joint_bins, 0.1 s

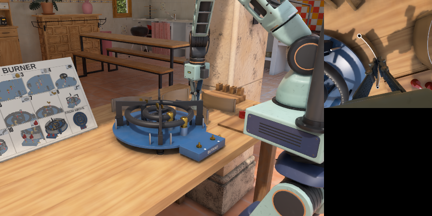R joints -31 42 -41 114 42 40 139, 472 -18 55, 0 0 -100, 7 -100 0, 3. Torso joints 379. Base. Camera -341 820 462, 73 -59 -34, -63 -78 0

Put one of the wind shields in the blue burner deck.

125 124 124 128 124 131 131 0 128 128 128 128
